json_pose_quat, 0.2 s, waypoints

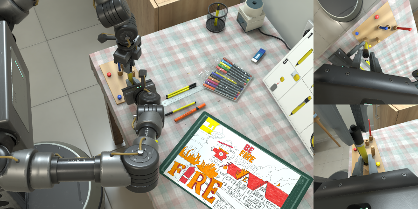R 483 108 831, -17 85 -50, 98 20 0, 15. L 481 117 915, 0 0 -100, 62 79 1, 24. Base. Camera 398 -760 2107, 10 51 -86, 98 -20 0
{"right": {"position": [0.483, 0.108, 0.831], "rotation": [0.385, -0.549, -0.670, -0.317], "gripper": 0.015}, "left": {"position": [0.481, 0.117, 0.915], "rotation": [0.001, 0.327, 0.945, 0.002], "gripper": 0.024}, "base": [0.000, 0.000, 0.000]}

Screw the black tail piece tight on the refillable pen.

{"right": {"gripper": 0.000}, "left": {"position": [0.482, 0.117, 0.914], "rotation": [0.001, 0.165, 0.986, 0.002], "gripper": 0.000}, "base": [0.001, 0.000, 0.000]}
